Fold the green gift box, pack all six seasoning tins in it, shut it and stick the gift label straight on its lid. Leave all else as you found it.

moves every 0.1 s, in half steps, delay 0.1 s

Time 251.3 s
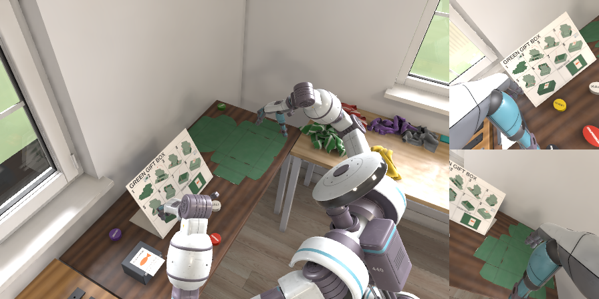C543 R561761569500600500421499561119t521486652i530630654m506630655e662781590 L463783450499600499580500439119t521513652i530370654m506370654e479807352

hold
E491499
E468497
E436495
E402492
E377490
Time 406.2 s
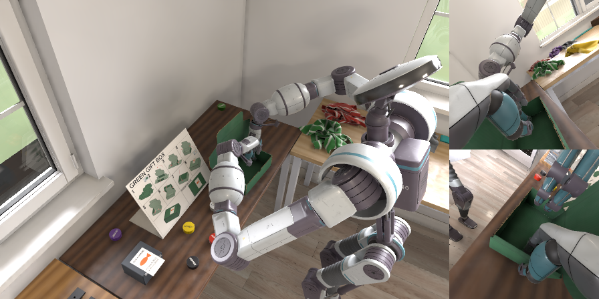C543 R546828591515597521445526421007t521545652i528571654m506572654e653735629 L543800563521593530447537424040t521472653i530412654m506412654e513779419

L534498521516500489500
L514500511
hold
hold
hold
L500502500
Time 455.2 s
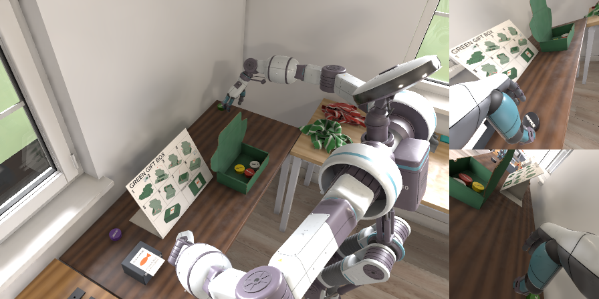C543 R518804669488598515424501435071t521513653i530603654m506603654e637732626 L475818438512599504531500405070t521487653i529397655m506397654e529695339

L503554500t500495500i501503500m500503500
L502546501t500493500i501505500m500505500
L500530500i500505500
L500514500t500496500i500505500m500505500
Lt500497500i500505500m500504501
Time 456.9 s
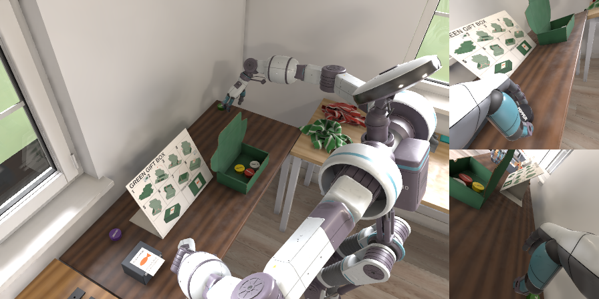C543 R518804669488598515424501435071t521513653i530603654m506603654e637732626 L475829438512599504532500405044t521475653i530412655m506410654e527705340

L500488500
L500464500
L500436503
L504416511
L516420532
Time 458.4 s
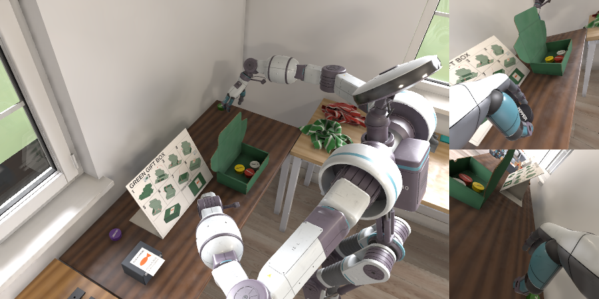C543 R518804669488598515424501435071t521513653i530603654m506603654e637732626 L497808482512599504532500405044t521475653i530412655m505410654e523727347

L551498598e483610571
L549498596
L548496598
L551496598
L550496599
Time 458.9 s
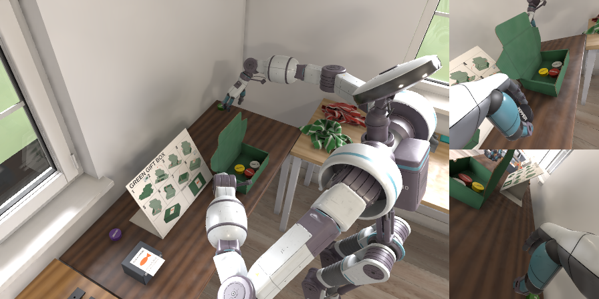C543 R518804669488598515424501435071t521513653i530603654m506603654e637732626 L510807508512599504532500405044t521475653i530412655m505410654e519756367

L548496598
L549496596
L549498596
L549500596
L540518582e504542589
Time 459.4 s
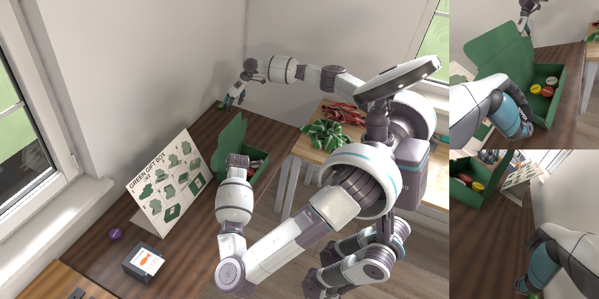C543 R518804669488598515424501435071t521513653i530603654m506603654e637732626 L524806537512599504532500405044t521475653i530412655m505410654e517779402

L527548554
L513572525
L505580506
L501574498
L500564497
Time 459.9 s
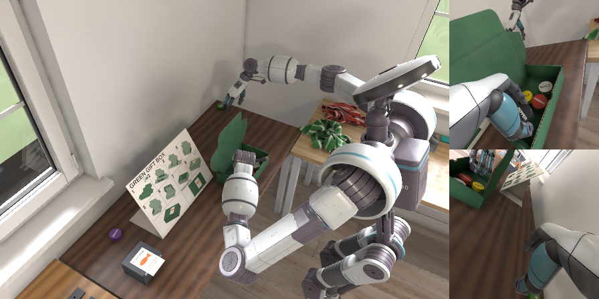C543 R518804669488598515424501435071t521513653i530603654m506603654e638732626 L529819548512599504532500405044t521475653i530412655m505410654e521786408

L501542498t500490498i500507498m500503499
L500520500t500499500i500501500m500501500
Lt500501500i500499500m500499500
hold
Lt500500499i500499500m500498500
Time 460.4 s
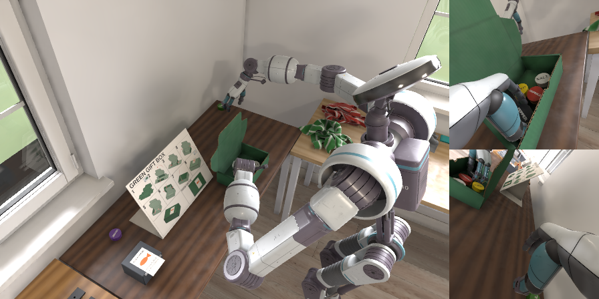C543 R518804669488598515424501435071t521513653i530603654m506603654e638732626 L529829548512599504532500405047t521477653i530411655m505410654e524789407

Lt500501500i500499500m500498500
Lt500502500i500497500m500497500
Lm500497500
Li500499500m500497501
Lt500499500m500497501
L500486500
L500462500
L498434499i500498500m500501500
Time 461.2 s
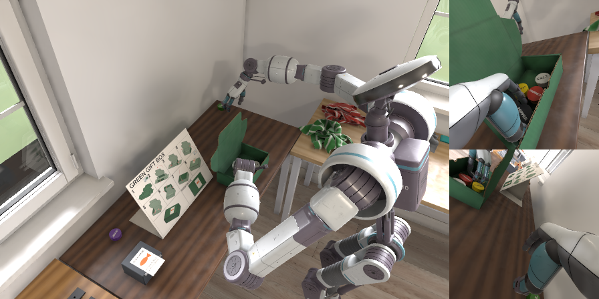C543 R518804669488598515424501435071t521513653i530603654m506603654e637732626 L529828548512599504532500405051t521479653i530408655m505406655e524788407

L498412499t500499500e469472514
L487414485499500502500t500503500i500495500m501498500e466462502
L467432462498500503500t500506500i500493500m501494500
L448458437498500503500t500509500i500491500m500491500
L436482423498502503500
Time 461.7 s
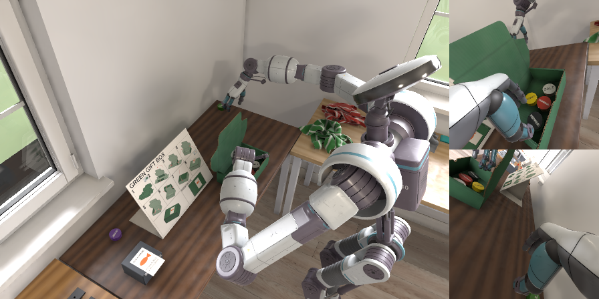C543 R518804669488598515424500435071t521513653i530603654m506603654e637732626 L524807542509599504532501405060t521482653i530402655m506402655e516778401

L431496416499502504500
L431502416499502504500m500499500
L431502419498502506500
L431502419498502506500
L430502418496502505500
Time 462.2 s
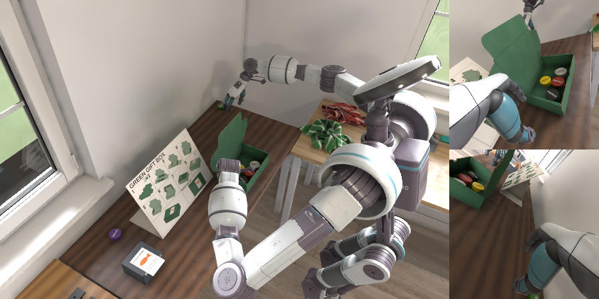C543 R518804669488598515424501435071t521513653i530603654m506603654e638732626 L506806520504600502530501405070t521487653i530397655m505397655e516762377

L428502417498502503500
L430500418499502504500
L431500416498500506500
L431502416498500506500
L431502416498502506500
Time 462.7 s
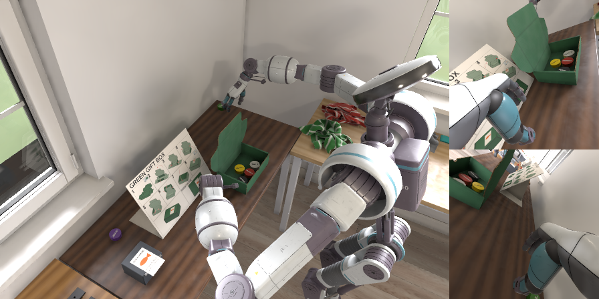C543 R518804669488598515424500435071t521513653i530603654m506603654e637732626 L487806497499600500529501404070t521487653i530397655m505397655e518744359

L430500418498502506500
L427500421498500506500
L422498425498500506500
L419496428498502506500
L416494432498502506500
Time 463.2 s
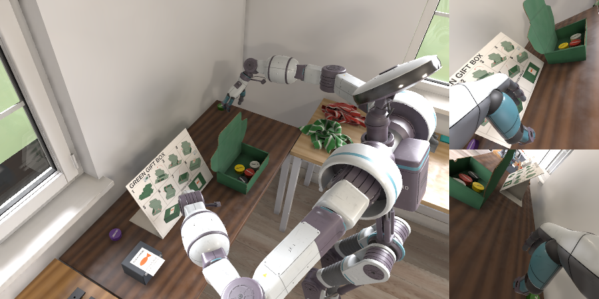C543 R518804669488598515424500435071t521513653i530603654m506603654e638732626 L469806477495600499527501404070t521487653i530397655m505397655e521730350

L411492439498502506500
L410490443498502506500
L409488445498500506500e495492504
L408488446498500506500
L408488446498502506500
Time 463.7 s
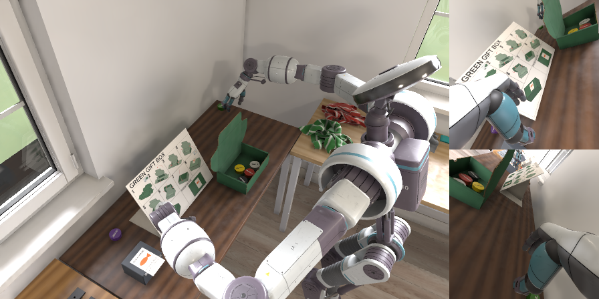C543 R518804669488598515424501435071t521513653i530603654m506603654e638732626 L445804461490599498525501403070t521487653i530397655m505397655e521724348

L409490445498502506500
L408488446497502508500
L409490448497502508500
L411490449497500508500
L423490456
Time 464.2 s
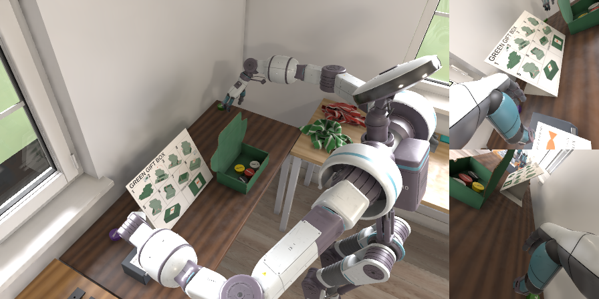C543 R518804669488598515424501435071t521513653i530603654m506603654e637732626 L420800446485599497523501403070t521487653i530397655m505397655e518730353

L440492466496500505500
L463496479
L485498491
L497498498499500502500
hold
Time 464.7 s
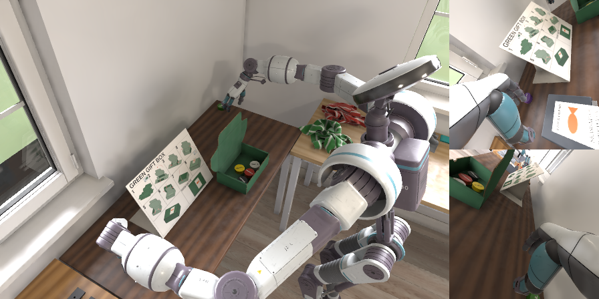C543 R518804669488598515424501435071t521513653i530603654m506603654e637732626 L406798438482598496523500403070t521487653i530397655m505397655e515735359

hold
L500502500 B504498500
B514492500
B527484500
B539478500
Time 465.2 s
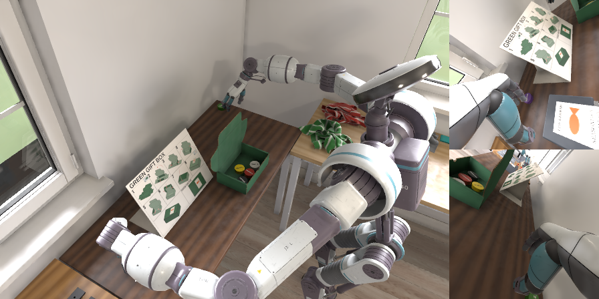C543 R518803670488598515424501435071t521513653i530603654m506603654e637732629 L405798439481598496523501403070t521487653i530397655m505397655e514735361

B545474500
B546474500
B540477500
B529483500
B515491501
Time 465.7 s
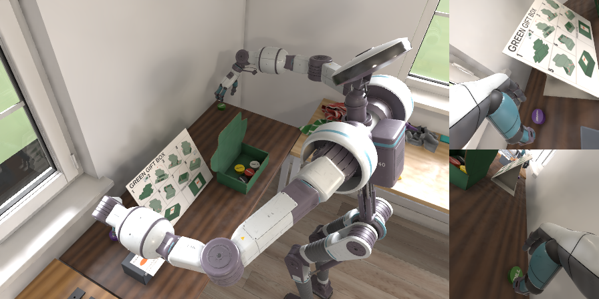C543 R507805698488598514424500435071t521513653i530603654m506603654e625732656 L394799467482598495523499403070t521487653i530397655m505397655e503735388

hold
hold
hold
hold
hold
